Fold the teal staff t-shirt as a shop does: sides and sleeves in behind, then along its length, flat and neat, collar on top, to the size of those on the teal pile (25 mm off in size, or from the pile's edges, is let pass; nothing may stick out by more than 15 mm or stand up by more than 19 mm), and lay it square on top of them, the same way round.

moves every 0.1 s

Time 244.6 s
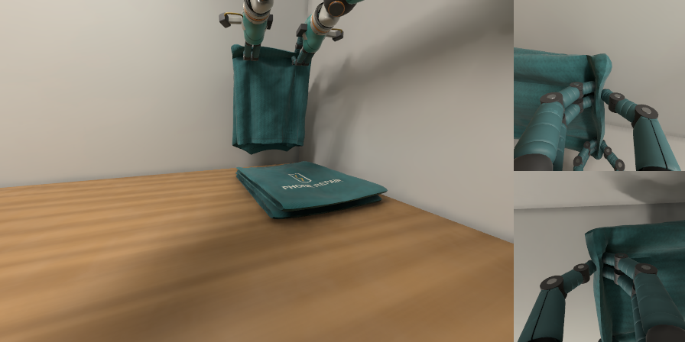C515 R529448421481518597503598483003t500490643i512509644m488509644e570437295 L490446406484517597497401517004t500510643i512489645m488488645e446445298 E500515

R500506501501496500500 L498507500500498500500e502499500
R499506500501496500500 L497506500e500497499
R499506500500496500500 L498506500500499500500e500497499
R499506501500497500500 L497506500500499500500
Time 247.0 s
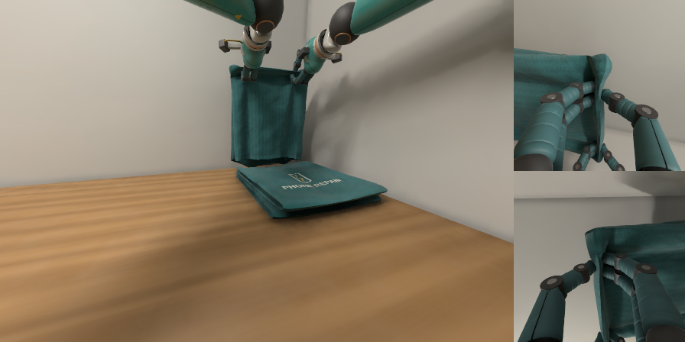C515 R529461420473519594506598482003t500490643i512509644m488509644e576445296 L489460405481519596496402518004t500510643i512489645m488488645e444448299 E500515

L500500500
hold
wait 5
R500501500499500500500 L500501500
R500502500 L500502500499500500500
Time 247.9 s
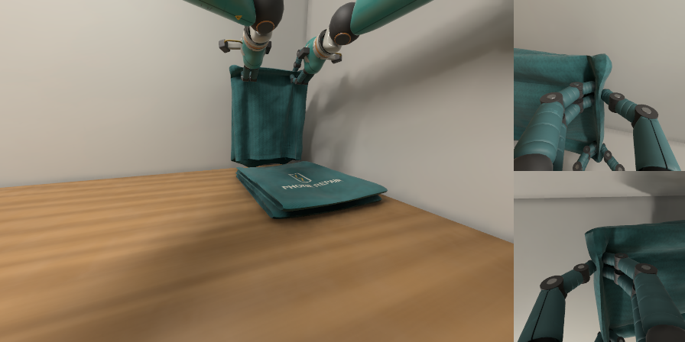C515 R529461420473519594506598482003t500490643i512509644m488509644e575445296 L489460405481519596496402518004t500510643i512489645m488488645e444449299 E500515

R501504499 L500504499
R502507499 L501506498
R502508498499500500500 L501508498
R501508497 L501509498499500500500
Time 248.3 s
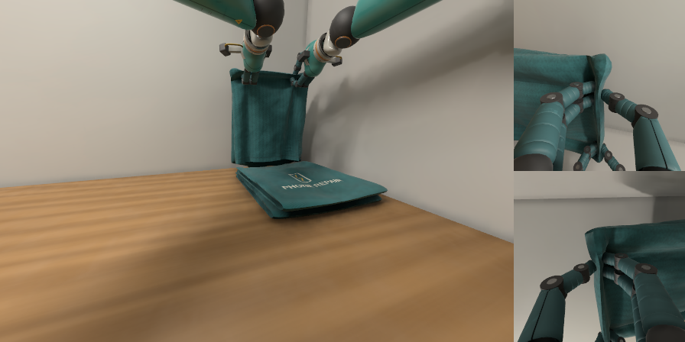C515 R529464419473520594506598481003t500490643i512509644m488509644e576446296 L489463405481520596496402519004t500510643i512489645m488488645e444450299 E500515

R502508496498500499500 L502508496498500499500
R503509494498500499500m500483492 L503508493497500499500
R503507492497501499500 L503507491497500499500
R504508491496502499500 L503507491497501500500
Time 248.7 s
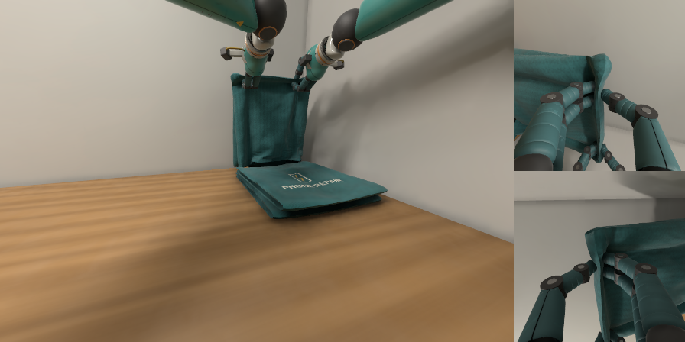C515 R530468417474524593507597477003t500490643i512509644m488509644e579446295 L490466402481524595495403523004t500510643i512489645m488488645e443450299 E500515

R504506490496502499500 L503506490496501500500
R504507490496502499500 L503506490496501499500
R504506490496502499500 L503506490496500499500
R503507490496501499500 L503507491496500499500
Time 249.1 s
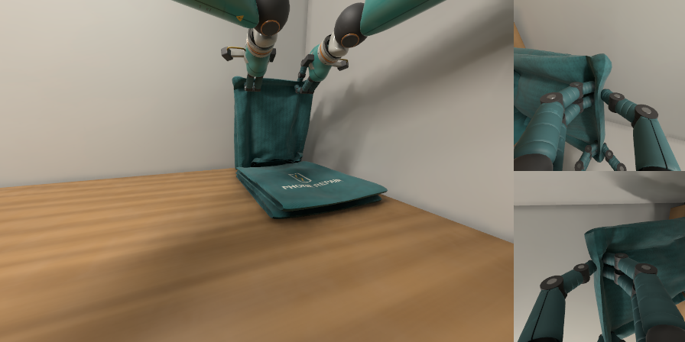C515 R532471413477530593507596471003t500490643i512509644m488509644e583444294 L492469398483529594495404529004t500509643i512489645m488488645e441450299 E500515

R503508491496501499500 L504508491496501499500
R504508492496501499500 L503508491496501499500
R503507492496501499500 L503508491495500499500
R503507491495501499500 L502507492495500499500
